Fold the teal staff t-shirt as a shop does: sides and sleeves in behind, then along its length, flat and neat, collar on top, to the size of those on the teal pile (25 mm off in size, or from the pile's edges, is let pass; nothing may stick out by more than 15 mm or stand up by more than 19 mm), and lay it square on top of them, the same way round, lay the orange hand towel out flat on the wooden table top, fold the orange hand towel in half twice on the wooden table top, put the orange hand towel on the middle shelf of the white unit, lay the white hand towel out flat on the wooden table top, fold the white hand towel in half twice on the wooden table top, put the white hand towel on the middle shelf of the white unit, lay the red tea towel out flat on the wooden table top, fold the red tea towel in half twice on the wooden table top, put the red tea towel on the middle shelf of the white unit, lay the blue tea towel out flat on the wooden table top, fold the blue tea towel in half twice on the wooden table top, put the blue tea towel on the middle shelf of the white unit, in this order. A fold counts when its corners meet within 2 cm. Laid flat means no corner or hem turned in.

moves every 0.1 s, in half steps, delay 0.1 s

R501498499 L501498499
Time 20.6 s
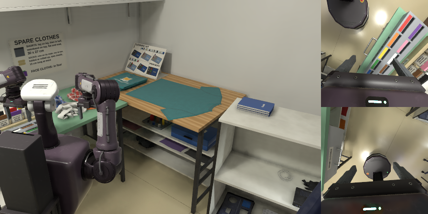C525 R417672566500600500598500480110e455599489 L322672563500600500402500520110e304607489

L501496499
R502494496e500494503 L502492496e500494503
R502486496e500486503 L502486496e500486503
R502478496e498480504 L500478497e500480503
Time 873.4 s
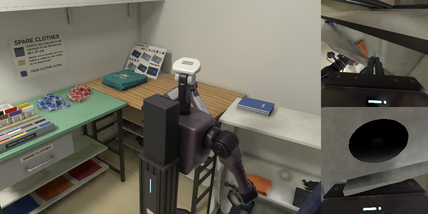C525 R651802607539517590507402516025e614731496 L617742604565563543542423548004e549645625

R487498474
R484498466503500497500
R484498464
R481498463504498499500
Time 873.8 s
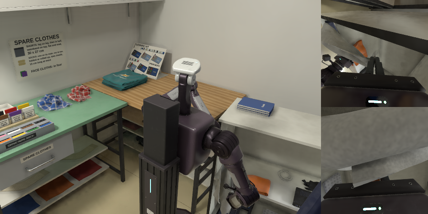C525 R648802600539515591506401514025e613731491 L617742604565563543542423548004e549645625

R482498465
R481500463503500497507
R482498465
R482500462501500499519
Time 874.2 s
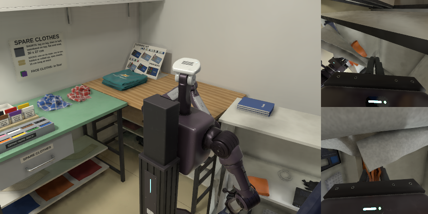C525 R645802593539513591505401512025e612731486 L617742604565563543542423548004e549645625

R484502464500500500500
R482502468499500501525
R486502472
R490502480
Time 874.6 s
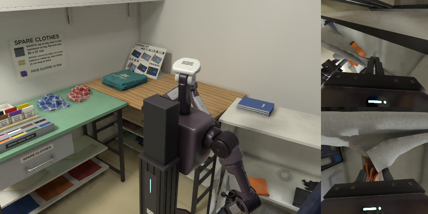C525 R641803585539514591505401513050e611730480 L617742604565563543542423548004e549645625

R494502490
hold
hold
hold
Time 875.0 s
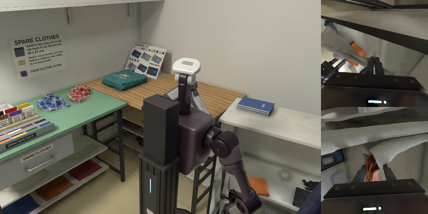C525 R641803584539514591505401513050e611730480 L617742604565563543542423548004e549645625

hold
hold
hold
hold
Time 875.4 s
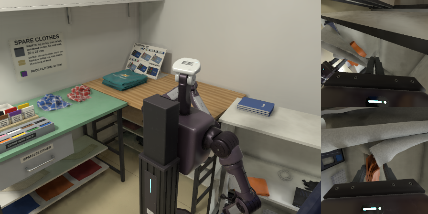C525 R641803584539514591505401512050e611730480 L617742604565563543542423548004e549645625

hold
hold
hold
hold
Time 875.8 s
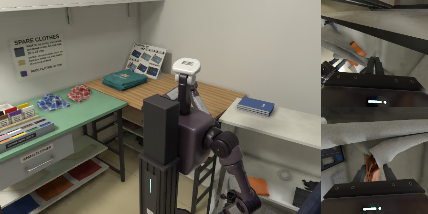C525 R641803584539514591505401512050e611730480 L617742604565563543542423548004e549645625

hold
hold
hold
hold
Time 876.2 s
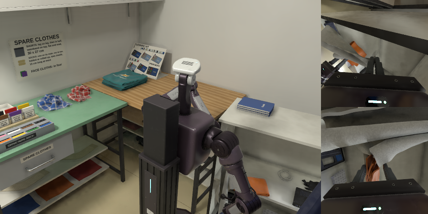C525 R641803584539514591505401512050e611730480 L617742604565563543542423548004e549645625

hold
hold
hold
hold
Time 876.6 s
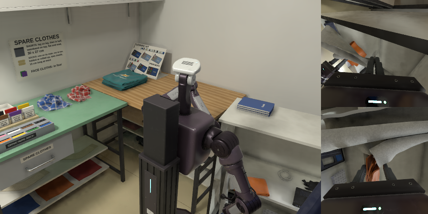C525 R641803584539514591505401512050e611730480 L617742604565563543542423548004e549645625

hold
hold
hold
hold
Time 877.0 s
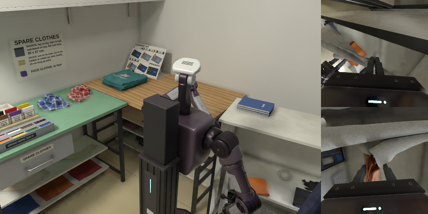C525 R641803584539514591505401512050e611730480 L617742604565563543542423548004e549645625

hold
hold
hold
hold
hold
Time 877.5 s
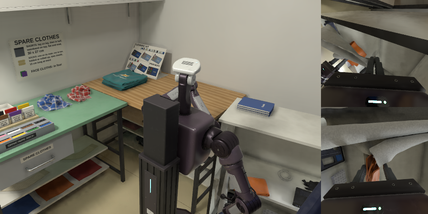C525 R641803584539514591505401512050e611730480 L617742604565563543542423548004e549645625

hold
hold
hold
hold
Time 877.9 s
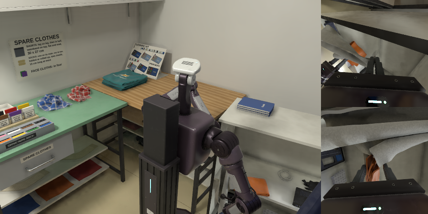C525 R641803584539514591505401512050e611730480 L617742604565563543542423548004e549645625

R502504496500500500484
R505510493500500500470
R504508496
R503502500500500500460
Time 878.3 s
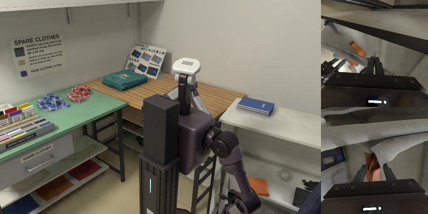C525 R642805583539514591505401512040e610730480 L617742604565563543542423548004e549645625

R503498500500500500460
R501496501
hold
R499498501
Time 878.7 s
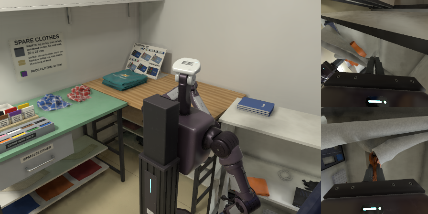C525 R642805583539514591505401513010e610730481 L617742604565563543542423548004e549645625

R500500503
R502500509
R503500516
R506502519
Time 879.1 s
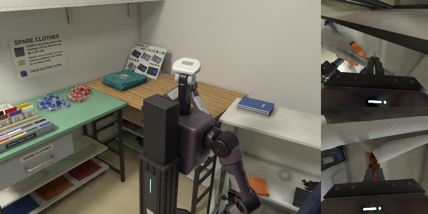C525 R643805585539514591505401513010e610731482 L617742604565563543542423548004e549645625

R506502519
R504500520
R503500516
R502502511500500500516
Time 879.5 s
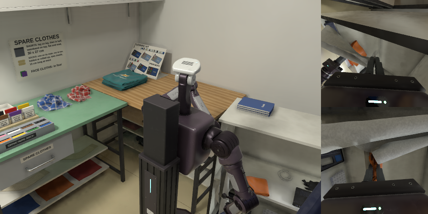C525 R644806589539514591505401513010e610732486 L617742604565563543542423548004e549645625

R501508507499500501500
R500514503496500501534
R500516503496500501500
R500518503496500501540
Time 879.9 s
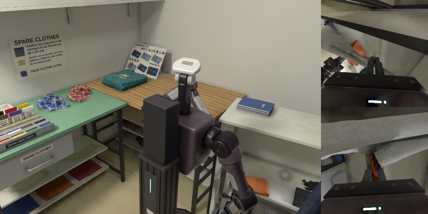C525 R645808590539516591506401515028e609733488 L617742604565563543542423548004e549645625

R501518504
R501518504500500500522
R501514504
R500510506
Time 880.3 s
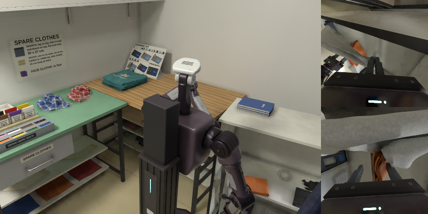C525 R645813591538517591507401516072e606734493 L617742604565563543542423548004e549645625

hold
R500500500
hold
hold
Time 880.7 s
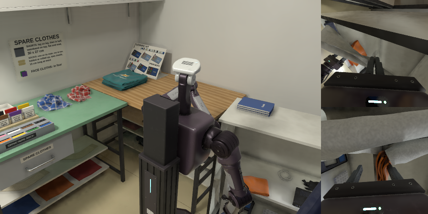C525 R645814591539517591507401515072e606735494 L617742604565563543542423548004e549645625

hold
hold
hold
hold
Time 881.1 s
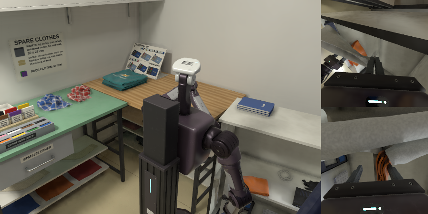C525 R645814591539517591507401516072e606735494 L617742604565563543542423548004e549645625

R500498506
R502498511
R506498519
R507500523
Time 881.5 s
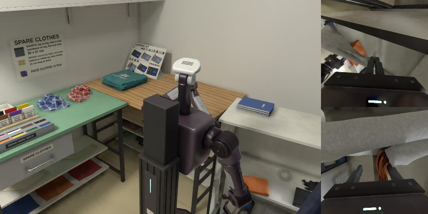C525 R646814594539517591506401515072e606735496 L617742604565563543542423548004e549645625

R508500525
R507498526
R507498523
R507498523
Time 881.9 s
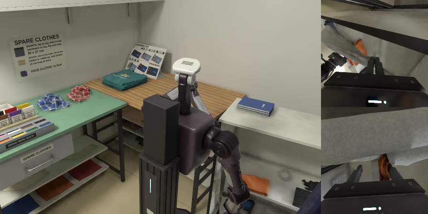C525 R648814599539517591506401515072e605735501 L617742604565563543542423548004e549645625

R507498526
R507498523
R506498519
R505498514
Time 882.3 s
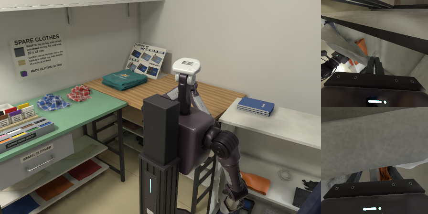C525 R650814604539517591506401515072e605735507 L617742604565563543542423548004e549645625

hold
hold
hold
hold
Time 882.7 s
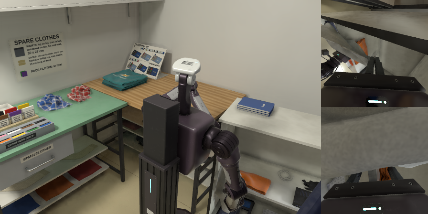C525 R650814605539517591507401515072e604735508 L617742604565563543542423548004e549645625

R499492499499500501508
R499486499499500501524
R498480494500500500500
R492478488
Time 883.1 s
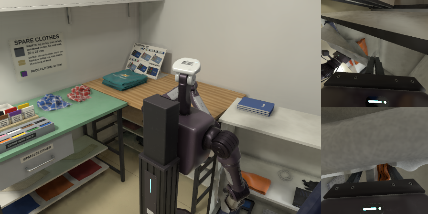C525 R650811605539517591507402516072e607735503 L617742604565563543542423548004e549645625

R488484481
R484490476
R481492466
R477492456e507494462
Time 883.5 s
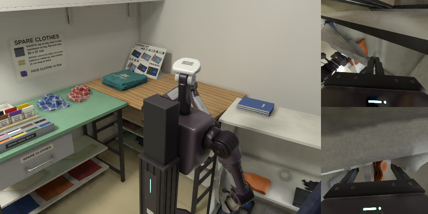C525 R647809599539518591507402516096e609734495 L617742604565563543542423548004e549645625

R472494447e505492458
R469496444e501494456
R473498449
R480496462
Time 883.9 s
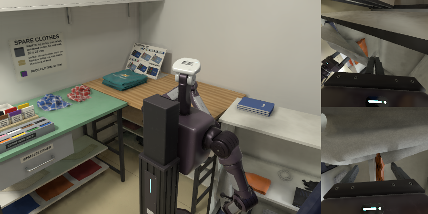C525 R641808586539518591507402516096e610732485 L617742604565563543542423548004e549645625

R487498479
hold
hold
hold
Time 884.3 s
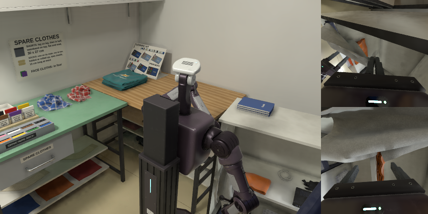C525 R640808585539517591507402516096e609731483 L617742604565563543542423548004e549645625

hold
hold
hold
hold
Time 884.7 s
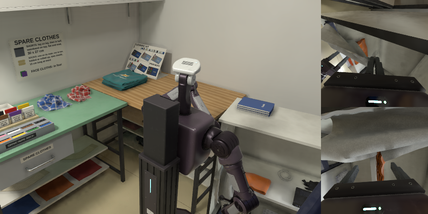C525 R640808585539517591507402516096e609731483 L617742604565563543542423548004e549645625

hold
hold
hold
hold
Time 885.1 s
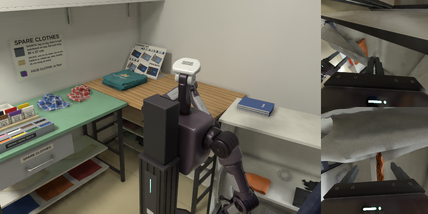C525 R640808585539517591507402516096e609731483 L617742604565563543542423548004e549645625

hold
hold
hold
hold
hold
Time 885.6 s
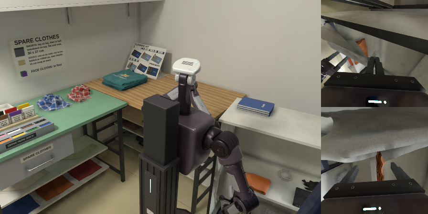C525 R640808585539517591507402516096e609731483 L617742604565563543542423548004e549645625

hold
hold
hold
hold
hold
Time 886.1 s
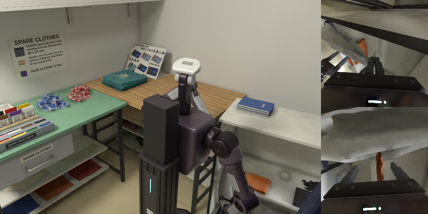C525 R640808585539517591507402516096e609731483 L617742604565563543542423548004e549645625

hold
hold
hold
hold
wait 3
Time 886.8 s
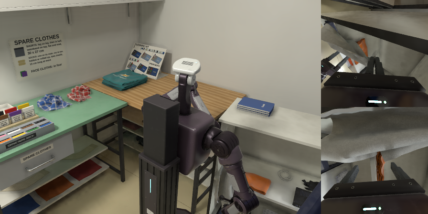C525 R640808585539517591507402516096e609731483 L617742604565563543542423548004e549645625

hold
hold
hold
hold
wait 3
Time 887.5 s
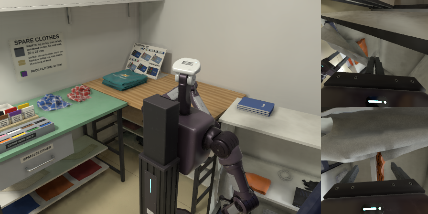C525 R640808585539517591507402516096e609731483 L617742604565563543542423548004e549645625

hold
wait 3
R514496509
R529494520
R542492529
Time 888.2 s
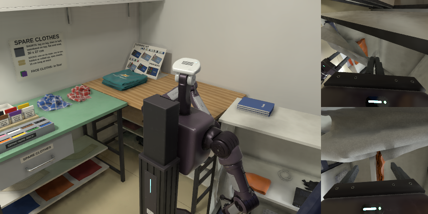C525 R644808588539517591507401516096e610731485 L617742604565563543542423548004e549645625

R550494533
R550494533
R541498528500500500497
R533504522
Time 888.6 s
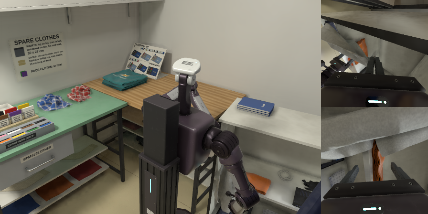C525 R654808595539517591507401516096e613732492 L617742604565563543542423548004e549645625

R529510514499500499495
R525518513
R521522511
R512516508
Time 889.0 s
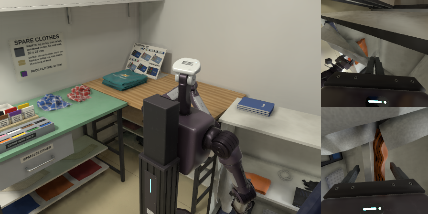C525 R660812597538517591507401516091e611733501 L617742604565563543542423548004e549645625

R501510504
R494502505
R487500506
R480500510500500500497
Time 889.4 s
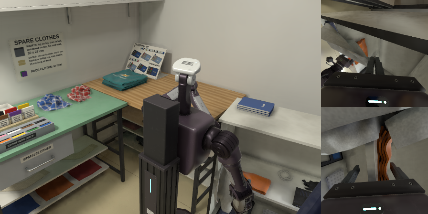C525 R658813599539517591507402516091e609734504 L617742604565563543542423548004e549645625

R475498514
R474496515
R474498515
R475498514
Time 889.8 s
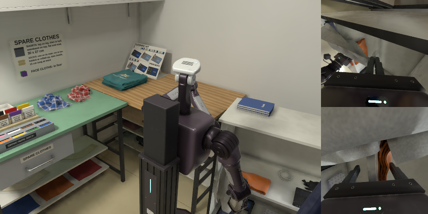C525 R653813602538517591507402516088e607735505 L617742604565563543542423548004e549645625

R477498510
R480496507
R483494505500500500505
R485482498
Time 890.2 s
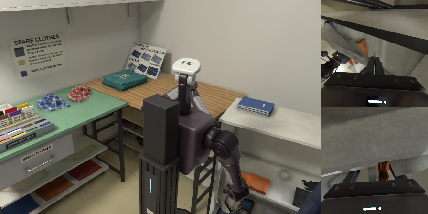C525 R649812604539517591507402516088e606735504 L617742604565563543542423548004e549645625

R485472492500500500508
R485472486
R483478483
R480488475
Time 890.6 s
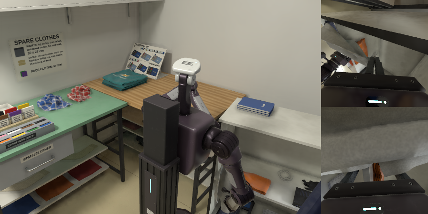C525 R645807600539518591507402516096e610733495 L617742604565563543542423548004e549645625

R481494466
R479498455
R478498448
R480498451
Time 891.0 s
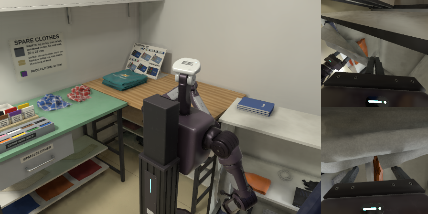C525 R641807590539518591507402516096e610732486 L617742604565563543542423548004e549645625

R484498464e501494480
R491498481e503496495
hold
hold
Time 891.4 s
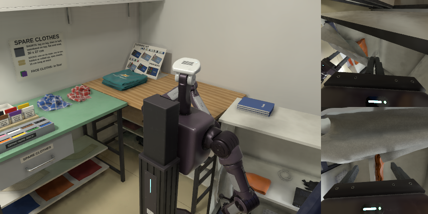C525 R640807586539517591507402516096e610731483 L617742604565563543542423548004e549645625

R497498500
hold
hold
hold
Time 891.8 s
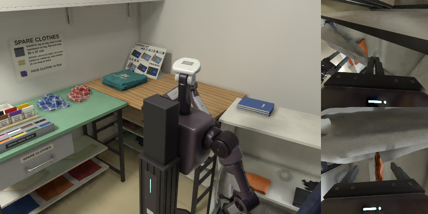C525 R639807586539517591507402516096e610731483 L617742604565563543542423548004e549645625

hold
hold
hold
hold
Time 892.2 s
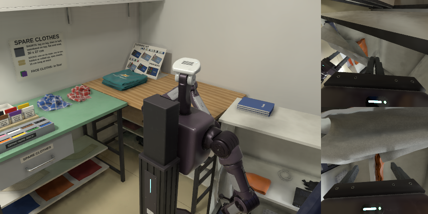C525 R639807586538517591507402516096e610731483 L617742604565563543542423548004e549645625

hold
hold
hold
hold
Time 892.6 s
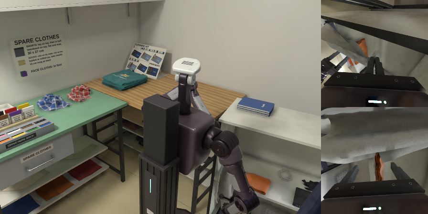C525 R639807586538517591507402516096e610731483 L617742604565563543542423548004e549645625

hold
hold
hold
hold
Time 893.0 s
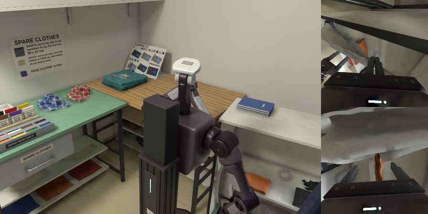C525 R639807586538517591507402516096e610731483 L617742604565563543542423548004e549645625

hold
hold
hold
hold
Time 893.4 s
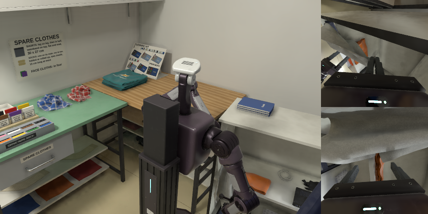C525 R639807586538517591507402516096e610731483 L617742604565563543542423548004e549645625

hold
hold
hold
hold
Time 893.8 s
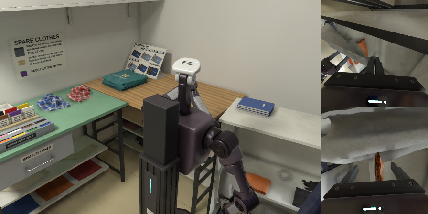C525 R639807586538517591507402516096e610731483 L617742604565563543542423548004e549645625

hold
hold
hold
R514498501
R532498503500502500497
